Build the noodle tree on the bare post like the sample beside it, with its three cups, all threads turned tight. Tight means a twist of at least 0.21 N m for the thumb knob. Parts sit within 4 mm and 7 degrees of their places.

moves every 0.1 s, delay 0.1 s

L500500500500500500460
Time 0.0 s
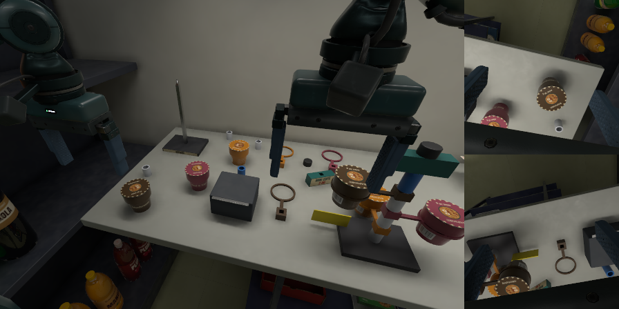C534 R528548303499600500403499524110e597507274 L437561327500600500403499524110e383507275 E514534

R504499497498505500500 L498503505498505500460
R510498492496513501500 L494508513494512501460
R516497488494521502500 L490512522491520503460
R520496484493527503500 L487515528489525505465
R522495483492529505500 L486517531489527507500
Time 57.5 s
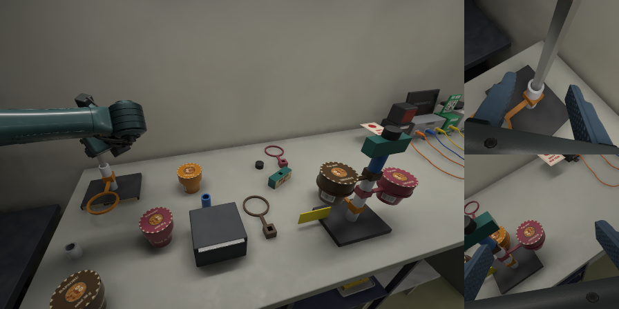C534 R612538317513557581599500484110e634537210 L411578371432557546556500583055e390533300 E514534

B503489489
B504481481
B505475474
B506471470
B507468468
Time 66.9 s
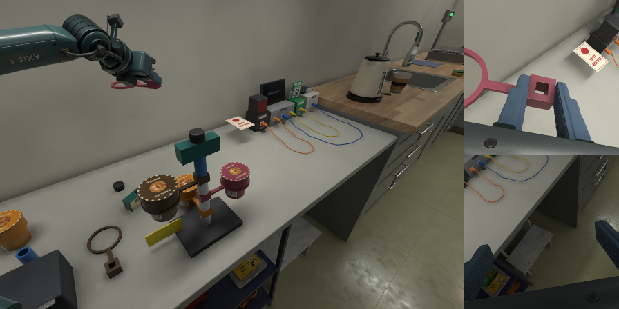C534 R612538317513557581599500484110e634538210 L443545407519557580597500476027e394519299 E514534

B500500505
B500500515
B500500525
B500500535
B500500544
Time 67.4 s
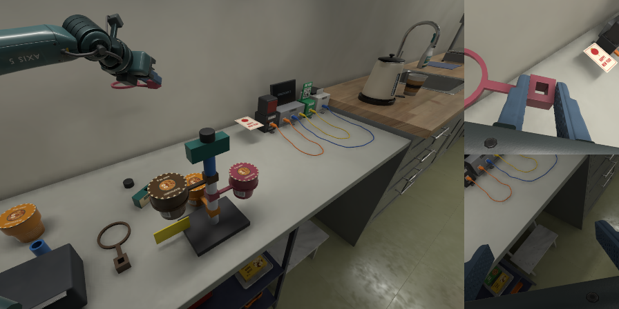C534 R612538317513557581599500484110e633538209 L443545407519557580597500476027e395519300 E514534

B500500553
B500500560
B500501566
B500501571
B500500574
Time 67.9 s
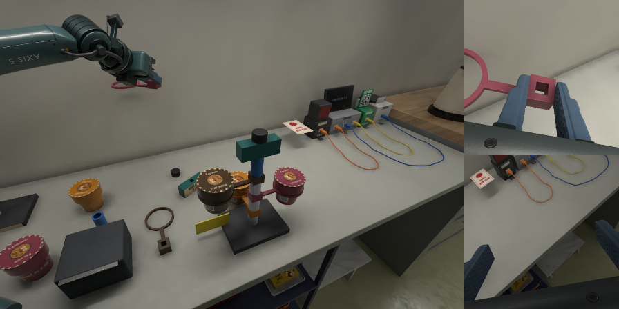C534 R612538317513557581599500484110e633538207 L443545407519557580597500476027e396519302 E514534

B500500576
B500500578
B500500579
B500500577
B500500574
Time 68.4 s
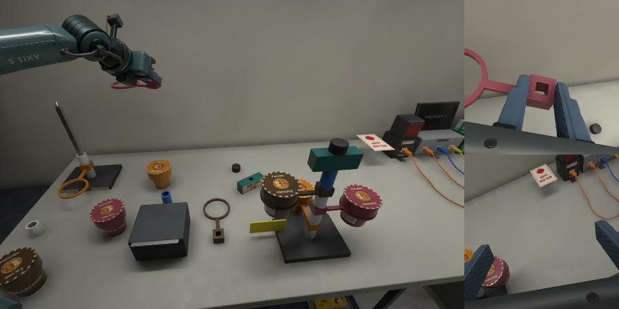C534 R612538317513557581599500484110e633538206 L443545407520557580597500476027e396519302 E514534

B500500569
B500500563
B500500556
B500501549
B500501540
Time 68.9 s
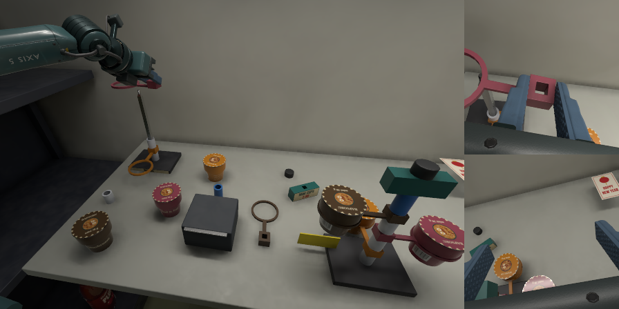C534 R612538317513557581599500484110e634538208 L443545407520557580597500476027e395519301 E514534

B500500531
B500500522
B500500512
hold
hold
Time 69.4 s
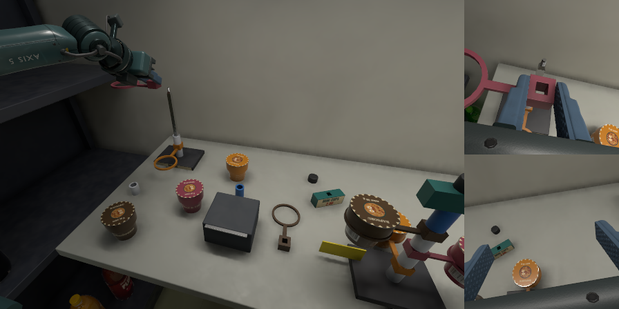C534 R612538317513557581599500484110e634538210 L443545407520557580597500476027e394519299 E514534

hold
hold
hold
L503500510
L506501520501500499500
L507502525
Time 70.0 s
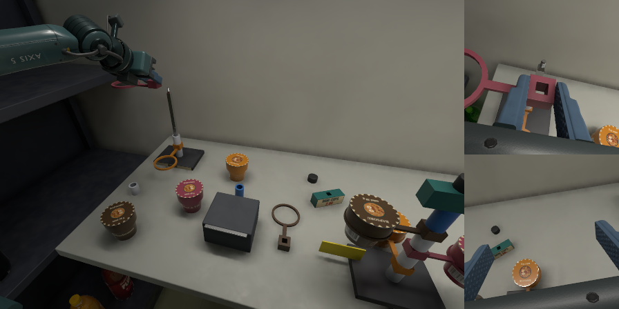C534 R612538317513557581599500484110e634538211 L443545409519557580597500476027e395519300 E514534

L506502525
L506500524501500500500
L506502522
L504507514501500500500
L501513504
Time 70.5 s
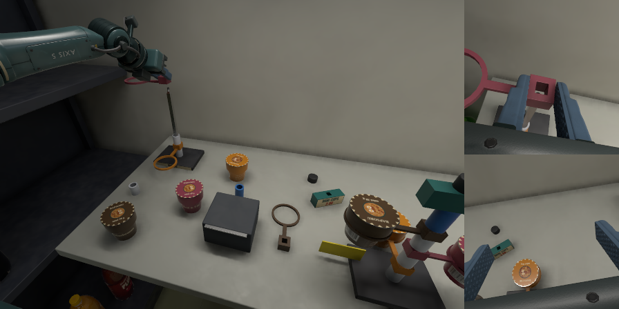C534 R612538317513557581599500484110e634538210 L447546422520556580597500476027e406520309 E514534

L499515500
L499514499
L500509500
hold
hold
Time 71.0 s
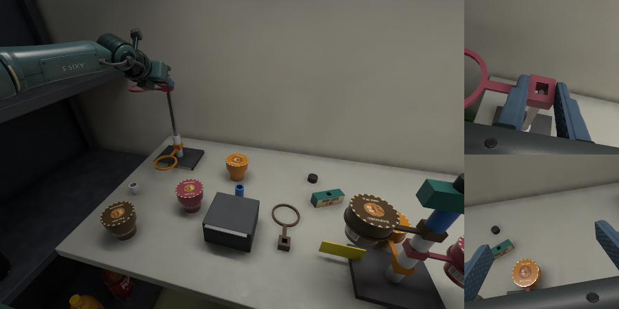C534 R612538317513557581599500484110e634538210 L447553423520556581597500476027e406522310 E514534

hold
hold
L500506500
L500514500
L499525500e498505500
L499533500e499507501
